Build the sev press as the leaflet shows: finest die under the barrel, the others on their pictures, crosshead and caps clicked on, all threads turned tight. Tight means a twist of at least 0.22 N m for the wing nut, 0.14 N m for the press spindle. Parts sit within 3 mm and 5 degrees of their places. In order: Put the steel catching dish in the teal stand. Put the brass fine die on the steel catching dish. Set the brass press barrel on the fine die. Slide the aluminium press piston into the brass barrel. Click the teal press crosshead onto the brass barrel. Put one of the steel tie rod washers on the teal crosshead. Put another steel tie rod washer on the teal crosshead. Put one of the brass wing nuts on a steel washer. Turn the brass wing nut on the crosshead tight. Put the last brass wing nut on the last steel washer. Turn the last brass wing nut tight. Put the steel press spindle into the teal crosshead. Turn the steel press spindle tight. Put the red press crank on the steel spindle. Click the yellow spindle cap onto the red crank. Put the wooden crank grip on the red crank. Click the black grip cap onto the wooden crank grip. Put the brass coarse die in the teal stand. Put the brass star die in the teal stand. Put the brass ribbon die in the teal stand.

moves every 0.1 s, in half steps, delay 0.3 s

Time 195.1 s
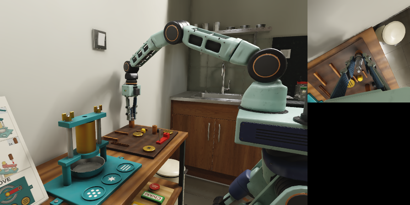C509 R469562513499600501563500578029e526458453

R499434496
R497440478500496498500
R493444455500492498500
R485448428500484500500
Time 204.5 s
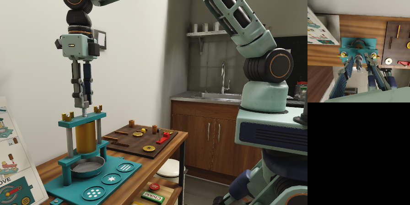C509 R447521391499600500493499600038e533430397

R502500498500392500500e499500516
R500500500500392500500
R500500500500392502500
R500500500500392500500
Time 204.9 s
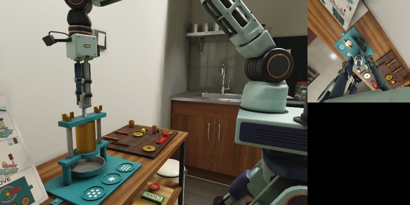C509 R447521391499600500422499563038e532430402

R500500500500392500500
R500500500500392500500
R500500500500392500500
R500500500500392502500
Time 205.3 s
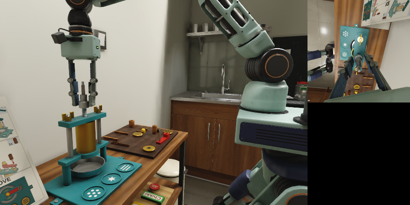C509 R447521391498600500401498487038e532430407

R500500500500394502500
R500500500500392500500
R500500500500398500500
R500500500500414500500e499504513
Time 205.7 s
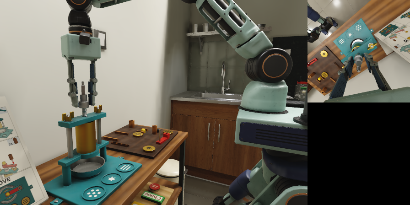C509 R447521391498600500442499419038e531431412

R500500502500440500500
R500500498500472500500
hold
hold
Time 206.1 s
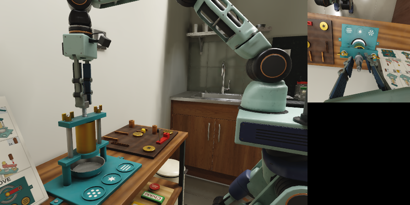C509 R447521391499600500502500400038e530432415

R500500500500500500462
hold
hold
R500500500
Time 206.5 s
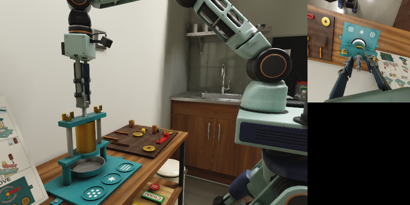C509 R447521391499600500505500400037e530432415

hold
hold
hold
hold
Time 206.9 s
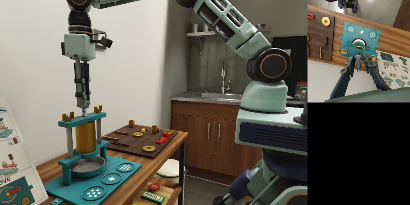C509 R447521391499600500505500400028e530432415

R500500500500532500500
R500500500500566500500
R500502500500588500500
R500502500500602500500
R500502500500608500500
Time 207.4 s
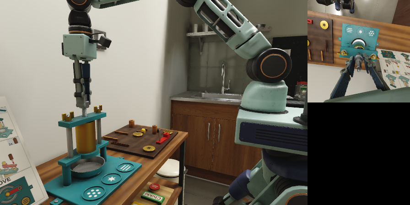C509 R447521391499600500482499402028e530432414

R500502500500610500500
R500502500500608498500
R500502500500610498500
R500502500500608500500
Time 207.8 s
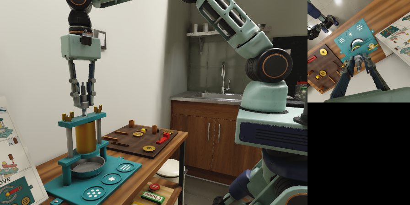C509 R447521391498600500417499444028e531431409

R500502500500608498500
R500502500500608498500
R500502500500610498500
R500502500500610498500
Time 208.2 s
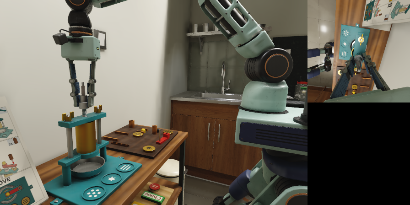C509 R447521391499600500402499522028e532430405

R500502500500606498500
R500502500500606498500
R500502500500608498500
R500502500498610498500e500504471
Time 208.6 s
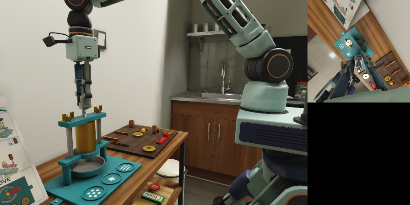C509 R447522391499600500449499586028e532430400

R500502500498610498500
R500502500500610500500
R500502500500610500500
R500502500500608500500
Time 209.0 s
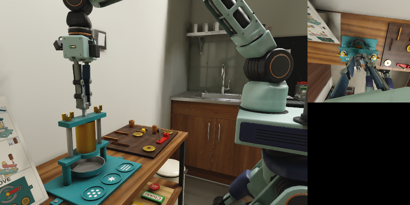C509 R447522391499600500527500596028e533431394

R500502500500610500500
R500502500500608500500
R500502500500608500500
R500502500500610500500
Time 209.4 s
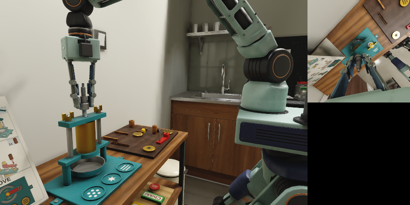C509 R447522391499600499589501545028e533431389

R500502502500608498500
R500502502500608498500
R500502500500608498500
R500502500500608498500
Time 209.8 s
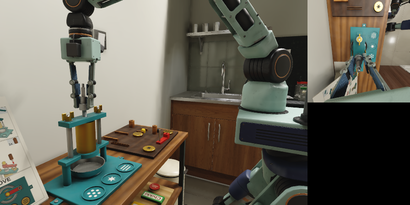C509 R447522391499600499594501465028e533433384

R500502500500604498500
R500502502500596498500
R500502502500578498500e497512478
R500502502500544500500
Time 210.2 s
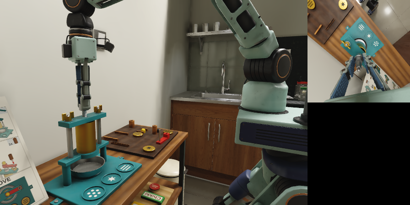C509 R447523391498600500540500408028e533434379

R500502500500516500500
hold
hold
R500502502500498500510
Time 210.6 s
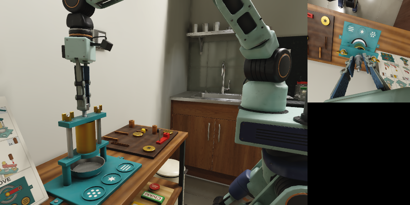C509 R447523391498600500504500400028e533436376

hold
R500500500
hold
R500498498500496500500
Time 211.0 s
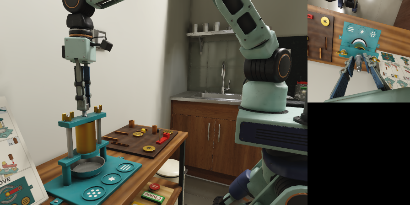C509 R447523391498600500504500400039e533436376

R500500500500468500500
R500500500500438500500
R500500500500414500500
R498500500500398500500
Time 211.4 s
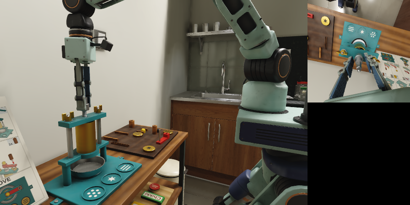C509 R447523391498600500514500401038e533436377

R500500500500394500500
R500498500500392500500
R500500500500392500500
R500500500500392500500
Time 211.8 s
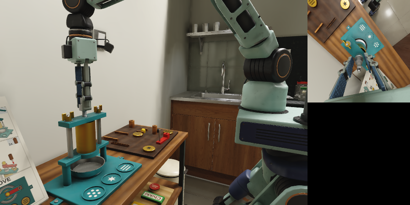C509 R447523391499600500576501435038e533433382

R500500500500392500500
R500500500500392500500e501496516
R500500500500392500500
R500500500502392500500
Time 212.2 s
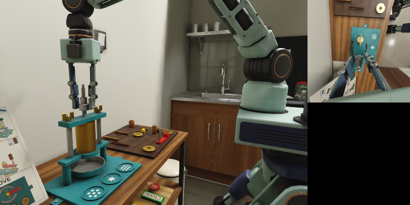C509 R447523391499600500599501511038e533432388

R500500500500394500500
R500500498500390500500
R500500500500392500500
R500500500500392500500
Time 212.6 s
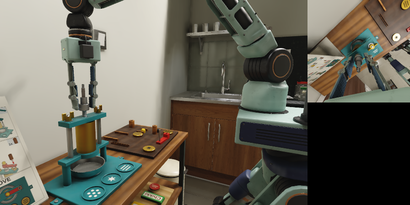C509 R447523391499600500560500580038e533431392

R500500502500394500500
R500500500500392500500
R500500500500392500500
R500500500500392500500
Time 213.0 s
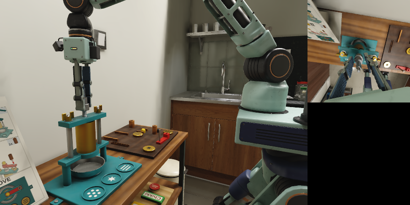C509 R447523391498600500483499599038e533430397

R500500500500390500500
R500500500500390502500
R500500500500392502500
R502500498500392500500
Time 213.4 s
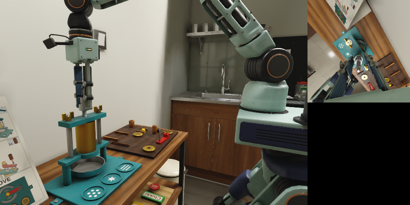C509 R447523391498600500417499555038e532430403

R500500500502392500500e497504515
R500500500502392500500
R500500500500394500500
R500500500500392500500
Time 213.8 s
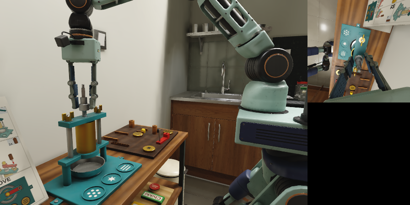C509 R447523391498600500403498477038e532430407

R500500500500392500500
R500498498500392500500
R500500500500406500500
R500500500500424500500
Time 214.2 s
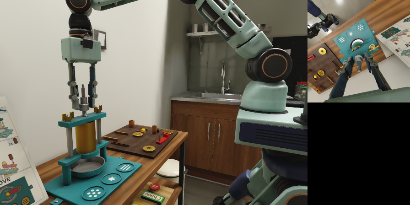C509 R447523391498600500450499413038e531432412

R500500500500454500500
hold
hold
R500500500500500500462
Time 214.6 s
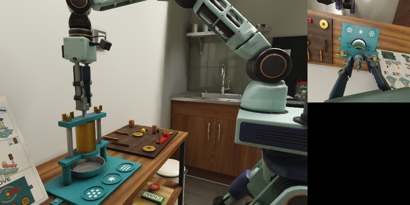C509 R447523391499600500503500400038e530433416

hold
hold
hold
hold
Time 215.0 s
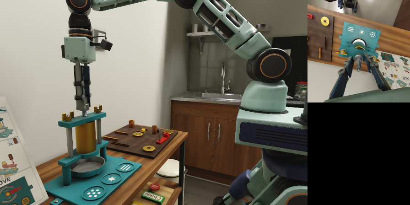C509 R447523391499600500505500400030e530433416

hold
hold
hold
R500502500500532500500
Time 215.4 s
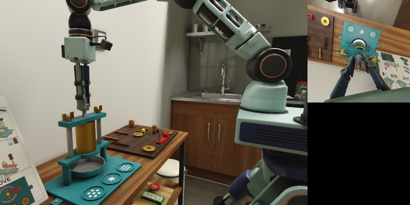C509 R447523391499600500504500400028e530433416

R500502500500566500500
R500502500500588500500
R500502500500602500500
R500502500500610500500
R500502500500608500500
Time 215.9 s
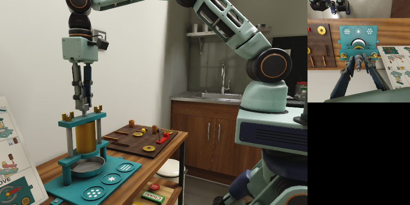C509 R447523391499600500464499407028e530432414

R500502500500608500500
R500502500500608500500
R500502500500608500500
R500502500500608500500
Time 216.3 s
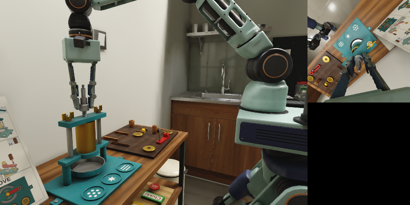C509 R447523391498600500407499462028e531431409

R500504500500610500500e502498469
R500504500500608500500
R500504500500608500500
R500504500500610500500
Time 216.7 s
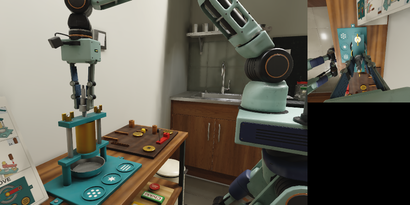C509 R447523391498600500409498542028e532430403

R500504500500610500500
R500504500500608500500
R500504500500610500500
R500504500498608500500
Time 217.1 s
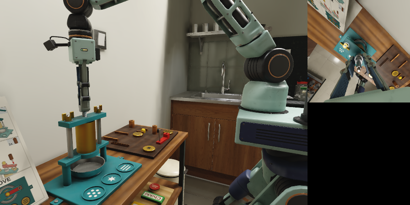C509 R447523391499600501468499595028e532430398

R500504500498610500500
R500504500500608500500
R500504500500608500500
R500504502500608500500
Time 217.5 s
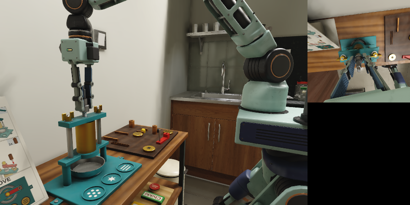C509 R447524391499600500548500588028e532431393

R500504502500608500500
R500504502500608500500e500508471
R500504502500610500500
R500504502500608500500
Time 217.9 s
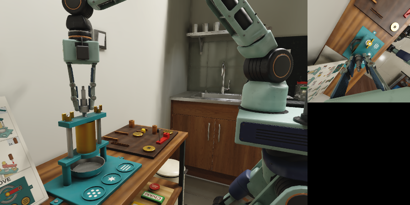C509 R447524391499600500596501526028e532432388

R500504502500608500500
R500504502500608500500
R500504502500610500500
R500504502500606500500
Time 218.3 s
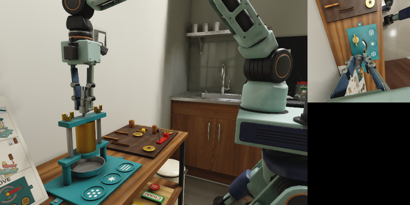C509 R447524391499600499585501448028e533434383

R500504502500594500500
R500504502500576500500
R500502502500546500500
hold
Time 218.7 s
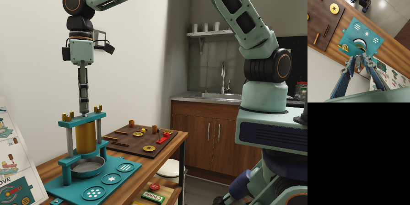C509 R447524391498600499524500403028e533436378

hold
hold
R500502502500500500510
hold
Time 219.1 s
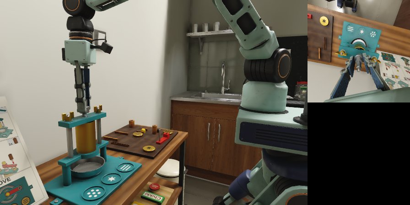C509 R447524391498600500504500400028e533436376

R500502500
hold
R500500498500482500500
R500500500500452500500
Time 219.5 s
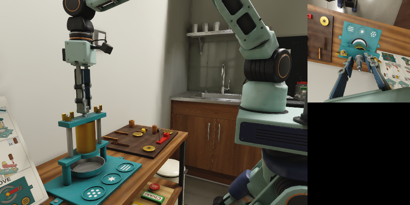C509 R447525391498600500504500400038e533436376

R500498500500424500500
R500498500500404500500e501492516
R500500500500396500500
R500502498500392500500
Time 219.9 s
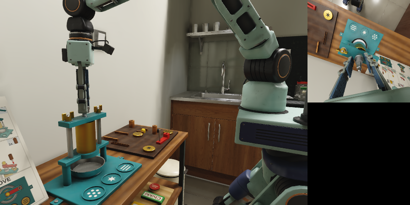C509 R447525391498600500536500407038e533435379

R500500500500392502500
R500498500500392502500
R500500500500392500500
R498500500500394500500
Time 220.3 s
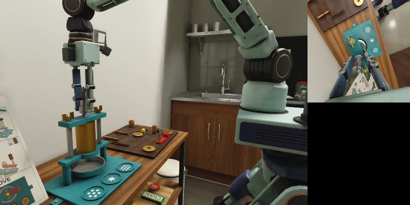C509 R447525391498600500592501461038e533433383

R500500500500394500500
R500500500500392502500
R500500500500390502500
R500500500502392500500
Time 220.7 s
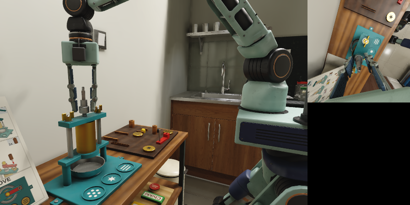C509 R447525391499600500592502539038e533432389

R500500500502392500500
R500500500500392500500
R500500500500390500500e500498518
R500500500500392500500
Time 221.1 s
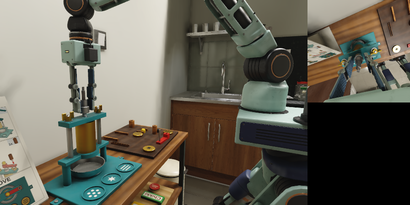C509 R447525391498600500534500594038e532431394

R500500500500394500500
R500500502500392500500
R500500500500392502500
R500500498500392502500
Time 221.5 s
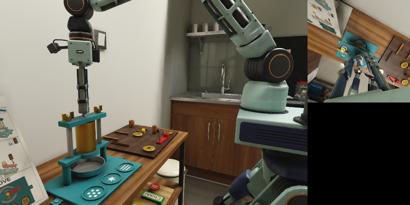C509 R447525391498600500454500589038e532430399

R502500500500394500500
R502500500500392500500
R500500500500394500500
R500500500500392502500
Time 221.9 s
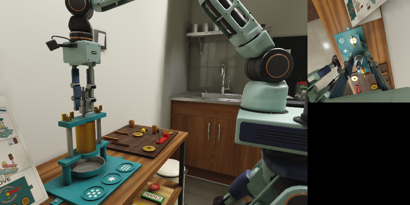C509 R447525391498600499404498527038e531430405

R498500500500390502500
R500500500502392500500
R500500500502392500500e497506517
R500500500500392500500
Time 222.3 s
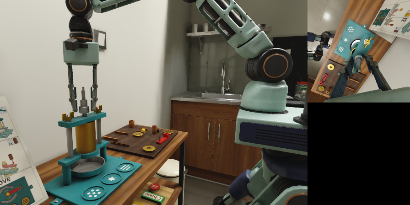C509 R447525391498600499414498450038e531431410

R500500500500398502500
R500500500500412502500
R500500500500438500500
R500500500500472500500
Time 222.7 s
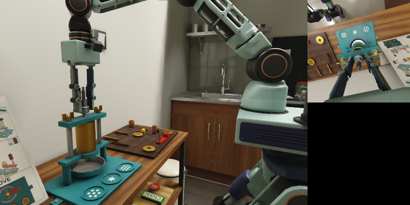C509 R447525391498600500476499403038e530433415

R500500500500494500500
hold
R500500500500500500462
hold
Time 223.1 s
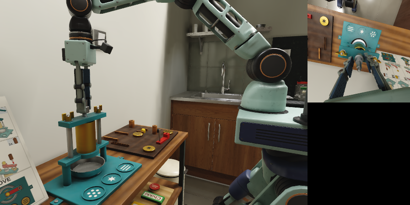C509 R447525391498600500504500400038e529433416

hold
R500500500
hold
hold
